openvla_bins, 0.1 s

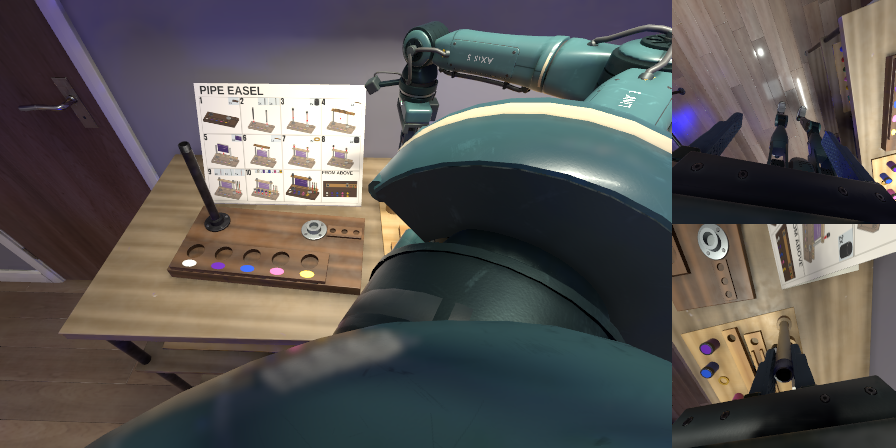R 152 -164 663, 0 67 74, 3 -74 67, 20. L -388 187 159, 0 67 75, 56 -62 55, 110. Base. Head -56 48. Camera 579, 0 -67 -74

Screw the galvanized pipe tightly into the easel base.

128 123 122 128 128 128 0 128 128 128 128 128 128 255 128 128 128 128 128
